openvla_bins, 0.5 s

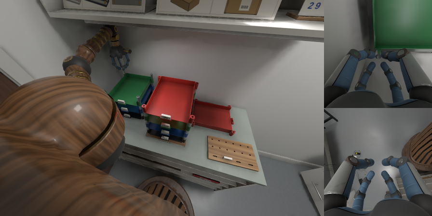R 553 527 251, -9 94 32, -19 -33 93, 38, tips 0 -29 179, 29 0 179, 0 29 179, -29 0 179. L -349 -361 953, 0 64 77, 50 67 -56, 31, tips 0 26 179, 25 1 178, 0 -24 178, -24 1 178. Base. Head 38 49. Camera 771, 0 -65 -76

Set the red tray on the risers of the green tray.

128 128 128 128 128 128 49 128 128 128 128 128 128 128 128 128 128 128 128 145 161 93 145 93 115 50 128 127 128 126 127 128 128 128 128 127 127 128 128 128 128 128 128
